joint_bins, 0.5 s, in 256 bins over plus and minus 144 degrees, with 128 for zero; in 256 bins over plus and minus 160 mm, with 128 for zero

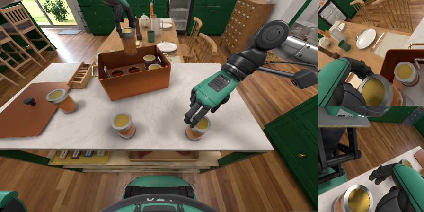R joints 90 67 -74 124 125 -81 -64, 333 -139 130, 0 0 -100, -51 86 0, 84, tips 15 -3 125, 24 96 125, 6 96 125, -10 40 66, -21 39 59. L joints 115 27 -92 53 98 -66 2, 706 147 246, 0 0 -100, -90 43 0, 62, tips 16 -8 124, 24 -85 125, 6 -84 125, -10 -42 56, -22 -42 51. Torso joints 216. Base. Head 0 43. Camera 151 0 417, 61 0 -79, 0 -100 0

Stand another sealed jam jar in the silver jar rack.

126 129 127 129 126 130 127 209 128 130 128 128 125 128 128 125 128 128 128 128 128 128 128 126 129 128 129 127 130 128 125 128 128 128 128 128 128 128 128 128 128 128 128 128 128 128 128 128 128 128 128 128
